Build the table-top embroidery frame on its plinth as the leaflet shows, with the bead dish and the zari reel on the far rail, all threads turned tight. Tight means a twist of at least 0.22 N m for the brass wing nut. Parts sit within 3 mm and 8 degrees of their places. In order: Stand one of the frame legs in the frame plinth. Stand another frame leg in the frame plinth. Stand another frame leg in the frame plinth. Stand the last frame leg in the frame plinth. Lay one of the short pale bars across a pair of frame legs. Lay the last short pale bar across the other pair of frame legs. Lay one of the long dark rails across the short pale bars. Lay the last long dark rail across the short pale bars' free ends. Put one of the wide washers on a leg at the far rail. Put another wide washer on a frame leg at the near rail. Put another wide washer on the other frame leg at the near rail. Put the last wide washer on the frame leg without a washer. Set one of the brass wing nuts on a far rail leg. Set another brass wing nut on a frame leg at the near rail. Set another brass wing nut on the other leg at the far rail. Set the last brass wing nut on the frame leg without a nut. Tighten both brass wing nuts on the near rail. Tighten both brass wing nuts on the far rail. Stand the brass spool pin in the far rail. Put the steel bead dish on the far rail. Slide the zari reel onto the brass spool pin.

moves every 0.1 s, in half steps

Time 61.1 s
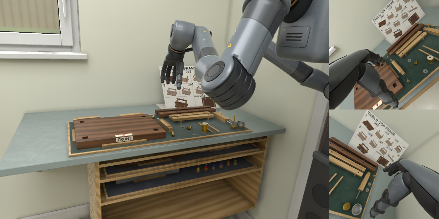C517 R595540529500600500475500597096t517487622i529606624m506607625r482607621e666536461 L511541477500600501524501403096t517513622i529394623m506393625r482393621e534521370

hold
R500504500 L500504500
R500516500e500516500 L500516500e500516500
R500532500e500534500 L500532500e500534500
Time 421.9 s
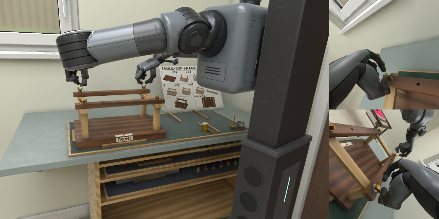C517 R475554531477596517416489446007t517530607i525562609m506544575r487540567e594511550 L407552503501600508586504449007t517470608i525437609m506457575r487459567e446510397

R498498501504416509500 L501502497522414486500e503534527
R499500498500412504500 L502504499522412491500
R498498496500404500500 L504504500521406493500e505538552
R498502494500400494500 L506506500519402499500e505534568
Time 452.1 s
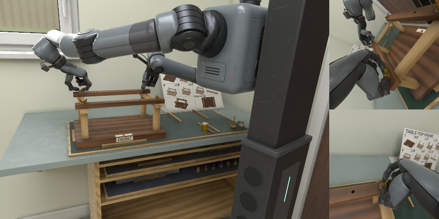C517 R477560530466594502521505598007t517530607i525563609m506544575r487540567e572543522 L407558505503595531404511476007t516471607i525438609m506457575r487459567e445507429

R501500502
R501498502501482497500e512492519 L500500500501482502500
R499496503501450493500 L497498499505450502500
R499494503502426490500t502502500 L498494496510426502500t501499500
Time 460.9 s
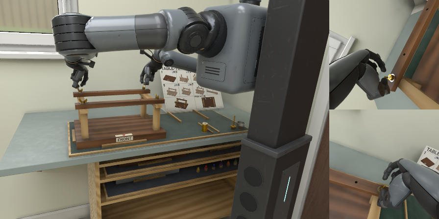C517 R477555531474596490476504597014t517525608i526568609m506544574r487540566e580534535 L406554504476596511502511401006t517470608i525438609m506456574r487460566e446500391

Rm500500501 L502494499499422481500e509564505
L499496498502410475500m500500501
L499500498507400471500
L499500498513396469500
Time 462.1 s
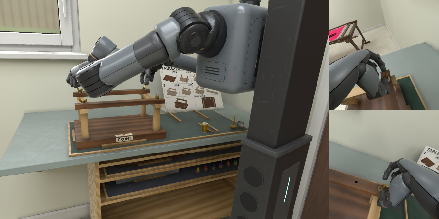C517 R476555531473596490476504597014t517525608i526568609m506544575r487540566e580534535 L407554503487594532584494553006t517470608i525438609m506456575r487460566e452529413

L502508499
L501526497
L499530498499510498500
L497520499495532498500
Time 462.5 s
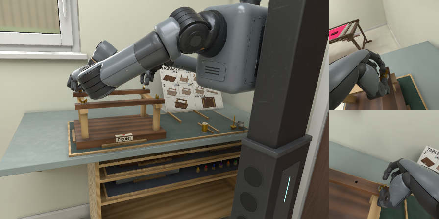C517 R476555531473596490476504597014t517525608i526568609m506544575r487540566e580534535 L407559503488594531586494550006t517470608i525438609m506456575r487460566e453531414

L497508499493550499500
L497502499491556499500
L499502498493546499500
L500500500496524500500
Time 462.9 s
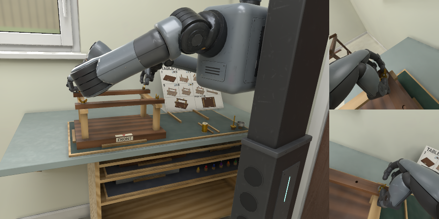C517 R476555530473596490476503597014t517525608i526568609m506544575r487540566e580534535 L407560503498596528598496518007t518470608i525437609m506456575r487460566e451527405

hold
Lt499500499
hold
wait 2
R502498499
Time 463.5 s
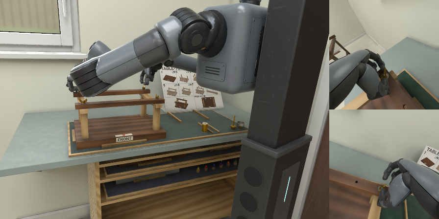C517 R476555531473596490476503597014t517525608i526568609m506544575r487540566e580534535 L407560503498596527598497517008t518471608i525437609m506456575r487460566e451527405

hold
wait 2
L501502502t500497499i500503499
L501502502500504500500t501491496i500508496m500500497r500500498
L501502502494524500500t502486494i499513494r500500497
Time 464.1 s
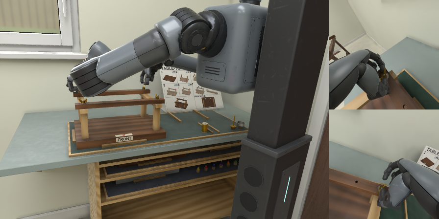C517 R477555530473596490476503597014t517525608i526568609m506544575r487540566e580534535 L407560503499596528599497516006t518469607i525438608m506456574r487460566e451527405

L499500503488548503500t501486494i499513494m500500497
L499498503484558504500m500500497r500500497
L499498503483560507500m500500497r500500497
L499500503484560509500m500500497r500500497
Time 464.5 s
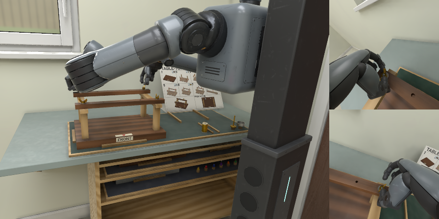C517 R477555530473596490476503597014t517525608i526568609m506544575r487540566e580534535 L407560503504598518599499484003t519467607i525440608m506456570r487460562e449522400

L499500503485560511500m500500497r500500497
L500500504484560513500
L500500504485560515500m500500497r500499497
L500500504487560516500
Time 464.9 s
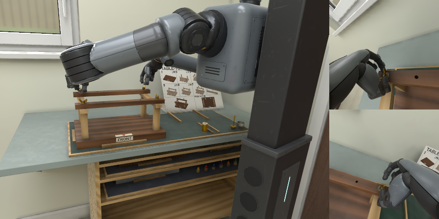C517 R477555530473596490476503597014t517525608i526568609m506544575r487540566e580534535 L406560502498600505580504440003t520467607i525440607m506456567r487459559e448516397

L502500504490556517500t499487494m500500497
L502500504493544514500m500499498r500499499
L503500503497530508500
hold
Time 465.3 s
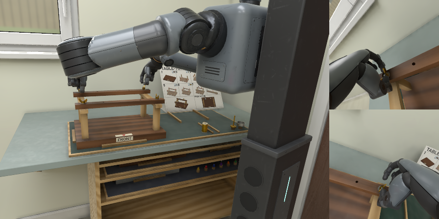C517 R476555530473596490476503597014t517525608i526568609m506544575r487540566e580534535 L405560503489599501559507419004t523468607i525440608m506455564r487458557e448512394

hold
L503502503498504501500t494487494r500499500
hold
hold
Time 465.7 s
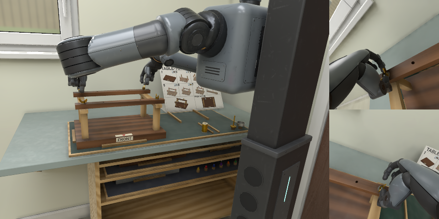C517 R477555530473596490476503597014t517525608i526568609m506544575r487540566e580534535 L406559503488599502556508417004t523468607i525440608m506455564r486457557e448512394

L503502503502486495500t496490496i500509496
L505502502504470490500t499497499i500503499
L503502501504468490500t501501500i500499500
L503500501504472490500t502502500
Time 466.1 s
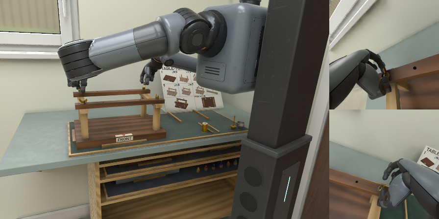C517 R477555530474596490476503597014t517525608i526568609m506544575r487540566e580534535 L406560503494600503569506428005t521469607i525440608m506455564r486457557e448515395

L503492501505472491500t501502500i500498500
L503482501503472492500t501502500i500497500
L502470499502482495500t500504501i500496500e495490504
L500468500t500503500i500496500e494482501
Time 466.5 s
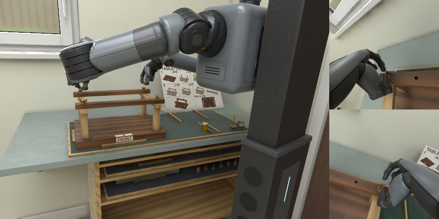C517 R477555531473596490477504597014t517525608i526568609m506544575r487540566e580534535 L407556503499600505580504441010t523472607i526436608m506455564r486457557e448515397

L499478498t498502500m500501505r500502504
R499498498500498500500 L499492498t496501500i500498501m500502507r500501505
Lm500501508r500501505
Lt497501500m500500506r500501505
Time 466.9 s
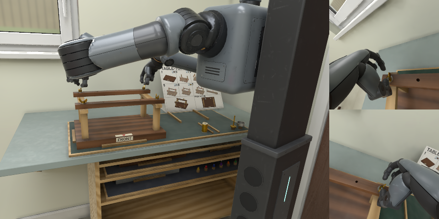C517 R477554530474596490476504597014t517525608i526568609m506544575r487540566e580534535 L407554503499600505581504441012t519474607i526433609m506457570r487458561e447514397

R503500501 Lr500501505
Lm500500502
hold
L499500498m500500501
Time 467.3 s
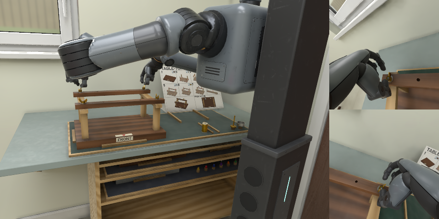C517 R477554531474596490476504597014t517525608i526568609m506544575r487540566e580534535 L406554503499600505581504441013t518474607i526433609m506457574r487459566e447514397

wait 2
R500500500
hold
L502496499
R500500500 L502488499
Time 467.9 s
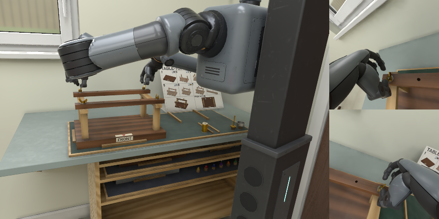C517 R477555531474596490476504597014t517525608i526568609m506544575r487540566e580534535 L406554502499600505581504441013t518474607i526433609m506456575r487459566e447513396

L500486500
hold
hold
hold
Lt499501501i500498502m500500501
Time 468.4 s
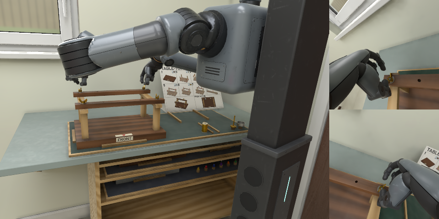C517 R477555531474596490476504597014t517525608i526568609m506544575r487540566e580534535 L406552502499600505581504441013t518474607i526433609m506456575r487459566e447513396

Lt499506508i501491510m500499512
Lt499517515i502476515m500490531
Lt500528514i503469512m500461545
Lt501530506i502475504m500440535
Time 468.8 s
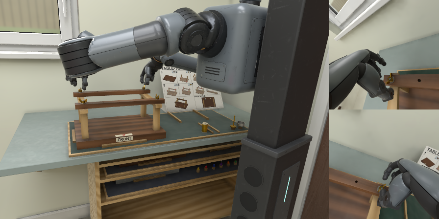C517 R477555531474596490476504597014t517525608i526568609m506544575r487540566e580534535 L406552502499600505581504441049t516491622i528408625m506445609r487459566e447513396

Lm500456517
Li501495498m500475501
Lt500505499m500489499
hold
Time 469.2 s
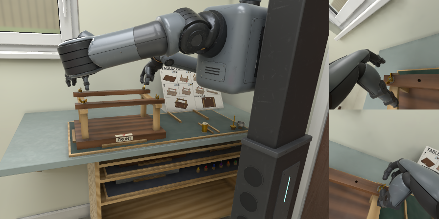C517 R477555531474596490476504597014t517525608i526568609m506544575r487540566e580534535 L406552502499600505581504441096t517513622i529398625m506395625r487459566e447513396

hold
hold
R511476506501496497500 L525488502500510500500t500495502i500503500m500506500
R527454517501488497500 L552478504500522500500t500489502i499509500m500511500
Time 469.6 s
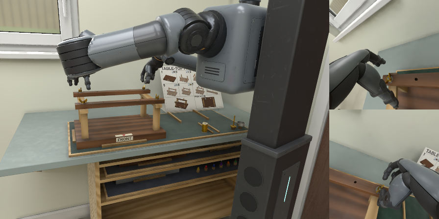C517 R478551532475596490473503596014t517525608i526568609m506544575r487540566e580534536 L410550503499600505578504437096t517511623i528402626m506396625r487459566e447512396

R556452535502474495500e559476536 L585476505500530500500t500488502i499509500m500512500
R585466553504462490500e596474542 L607482507500536500500t500488501m500512500
R604476567506458489500e621474536 L624488511500540500500i499507499m500512500
R609488569507456491500e635474521 L628494511497542499500i499509499m500512500
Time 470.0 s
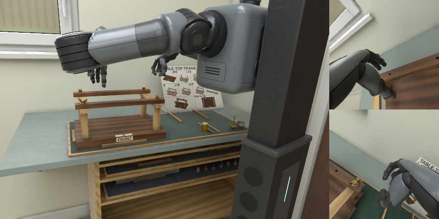C517 R497545543484598488449502586014t517526608i526568609m506544575r487540566e599529543 L433547504500600505558504419068t517497625i527412625m506413625r487459566e448510391

R609496567507456491500e638470509 L628500509497540499500t499496498i499509499m500512500
R609498567507458491500e633462496 L626502510499538498500t499493499i499511500m500512500
R609502567509458492500e630454484 L626502510499538498500t500491500i499512500m500512500
R611504568509458492500 L628502509499540498500t500489500i499512500m500511500
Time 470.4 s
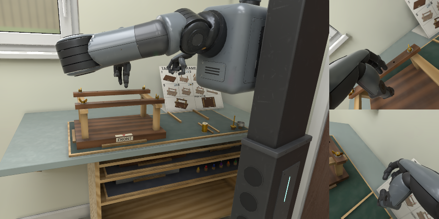C517 R521545558493599491424501565014t517526608i526568609m506544575r487540566e628521543 L460547506501600504532503405045t517489624i526427625m506428625r487459566e448511392

R611508566509458492500 L628506509499538498500t500489500i500505500m500505500
R605508564510458493500 L626506510499536498500t500490500i500504500m500503500
R585508553509462496500 L610506508500532500500i500501500
R565506540507470497500 L595506508500528500500t500495499i500505499m500505499e519568546
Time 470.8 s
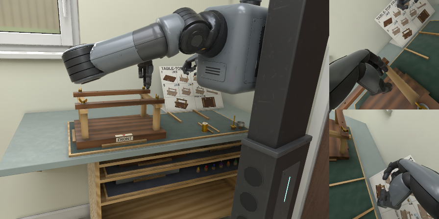C517 R541546570499600497409500541014t517526608i526568609m506544575r487540566e649508535 L485549508501600503507503400030t517478624i525432625m506432625r487459566e448518400

R549504529507476497500 L588508508499526498500t500498500i500501500m500501500e558630554
R529504518504486498500 L601510507497530499500t500497500m500501500e588652565
R511502506 L616512507498534501500t501490498i500503499m500503498r500500499e579610569
L628512509501536502500t500498500i500500501m500499500r500500501e549554569
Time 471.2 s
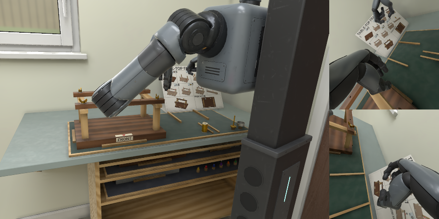C517 R547547574499600499406500533014t517526608i526568609m506544575r487540566e653503532 L508551510502600502484502401019t517471623i525435624m506436623r487459566e462543413

L626514510500536500500i500499500
L625516508500538500500
L625520508500538500500
L627522507500536500500
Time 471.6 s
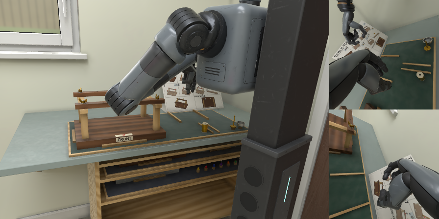C517 R546547573500600499406500533014t517526608i526568609m506544575r487540566e653503533 L532554511501600501461502408024t517474624i525433624m506433625r487459567e468547428

L628524509500538500500
L626526510500538500500
L623528509499538498500
L622534507499538498500
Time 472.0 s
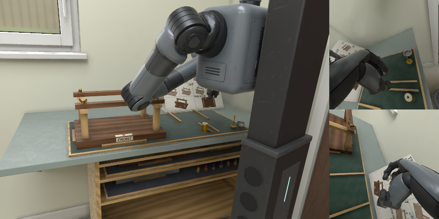C517 R546547574500600499406500533014t517526608i526568609m506544575r487540566e653503533 L562561513500600500434500425024t517474624i525433624m506433625r487459567e478548444

L621540508500538500500
L614548508502538499500
L603556508501538497500
L574562506499528498500
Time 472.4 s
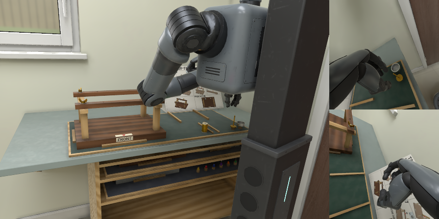C517 R547547574500600499406500533014t517526608i526568609m506544575r487540566e653503533 L586571515500600500416500446024t517474624i525433624m506433625r487459567e490547456

L545560503501520497500
L518538501501510497500
L504514500
hold
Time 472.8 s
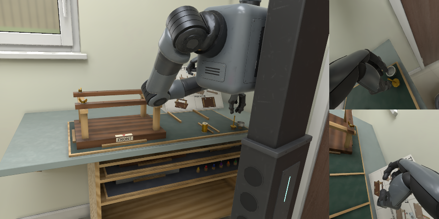C517 R546547574500600499406500533014t517526608i526568609m506544575r487540566e653503533 L590578515500600501412500452024t517474624i525433624m506433625r487459567e494547458

hold
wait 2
L498500501
L499500503
hold
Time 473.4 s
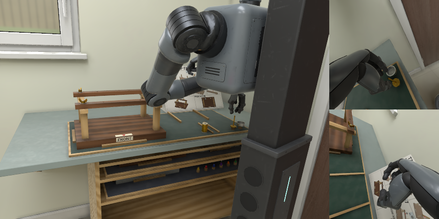C517 R546547573500600499406500533014t517526608i526568609m506544575r487540566e653503533 L590578516500600501413501451024t517474624i525433624m506433625r487459567e493547458

hold
hold
L500522500
L500542500
L500546500
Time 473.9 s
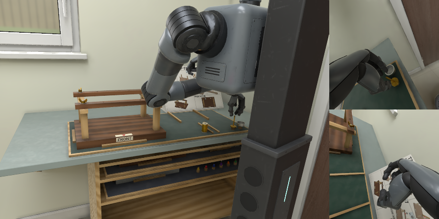C517 R547547574500600499406500533014t517526608i526568609m506544575r487540566e653503533 L590583516500600501413501451024t517474624i525433624m506433625r487459567e494548457

L499536498
L499522498
hold
hold
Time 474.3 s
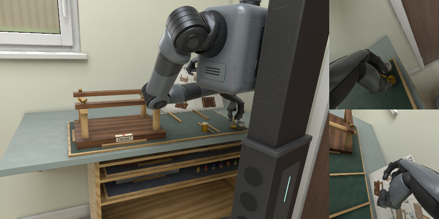C517 R546547574500600499406500533014t517526608i526568609m506544575r487540566e653503533 L590588516500600501413501451024t517474624i525433624m506433625r487459567e494549455

hold
Lt500495500i500504500m500505500
hold
Lt500495500i500504500m500505500
Lt500495500i500504500m500505500
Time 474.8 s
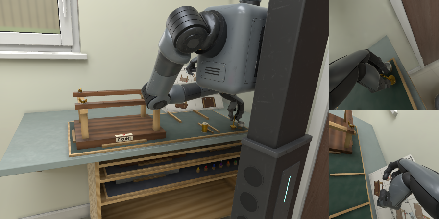C517 R546547574500600499406500533014t517526608i526568609m506544575r487540566e653503533 L590588516500600501413501451014t517469624i525437624m506439625r487459567e494549455

Lt500496500i500504500m500505500
Lt500496500i500504500m500505500
Lt500496500i500504500m500505500
Lt500496500i500504500m500505500
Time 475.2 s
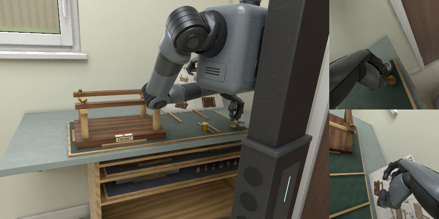C517 R547547574500600499406500533014t517526608i526568609m506544575r487540566e653503533 L590588516500600501413501451004t517463624i525442624m506445625r487459567e494549455

Lt500495500i500504500m500505500
Lt500495500i500504500
Lt500496500i500505500
Lt500498499i500501500m500502499r500500499
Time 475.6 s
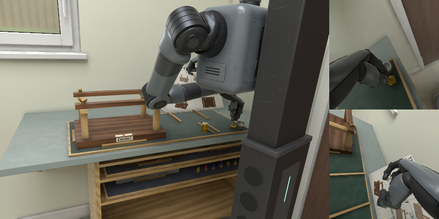C517 R547547574500600499406500533014t517526608i526568609m506544575r487540566e653503533 L590588516500600501413501451000t517459624i524446625m506448625r487459567e494549455

Lt501495498i500502499m500503498r500500497
Lt501494497
Lt501494498i500503499m500504499r500500497
L500496500r500500497
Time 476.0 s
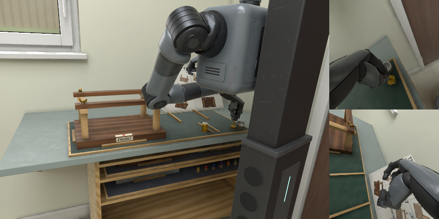C517 R547547574500600499406500533014t517526608i526568609m506544575r487540566e653503533 L590588516500600501413501451000t518456622i524447624m506451624r487459564e494549455

L500492500r500500497
L500488500t500497499r500500497
L500484500r500500497
L500482500
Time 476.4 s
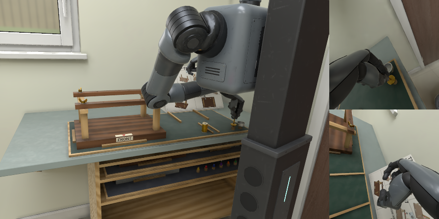C517 R546547574500600499406500533014t517526608i526568609m506544575r487540566e653503533 L590585516500600501413501451000t518456622i524448624m506452624r487459560e494549456

L500482500r500499498
L498476501
L497464499r500499499
L487448499
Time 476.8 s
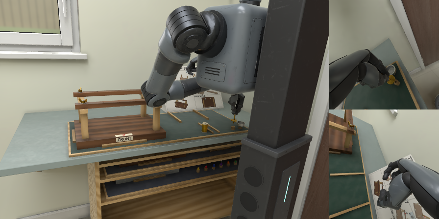C517 R547547574499600499406500533014t517526608i526568609m506544575r487540566e653503533 L589578516501600501413501451000t518456622i524448624m506452624r487458558e493548457

L468436502
L445430504
L419426504
L402430505
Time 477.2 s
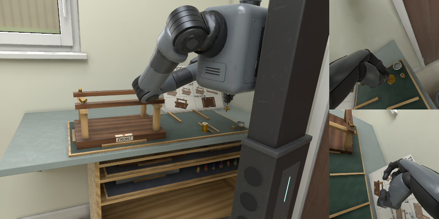C517 R547547574499600499406500533014t517526608i526568609m506544575r487540566e653503532 L576563516501600501413501451000t518456622i524448624m506452624r487458558e485544457

L391436505498500501500e439480474
L388444506
L383450506
L379456508
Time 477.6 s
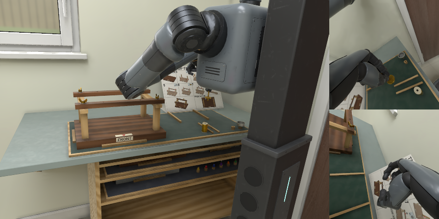C517 R547547574499600499406500533014t517526608i526568609m506544575r487540566e653503532 L552551517501600501413501451000t518456622i524448624m506452624r487458558e472539450

L379462508
L377464506
L375468507
L373470508e463480459
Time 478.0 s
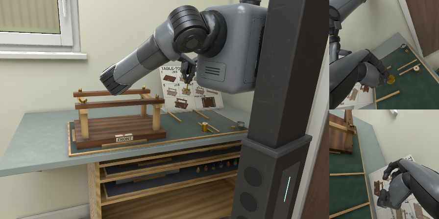C517 R546547574499600499406500533014t517526608i526568609m506544575r487540566e653503532 L525544519500600502413501451000t518456622i524448624m506452624r487458558e461534441

L375474507
L375476507
L372478506
L372482506
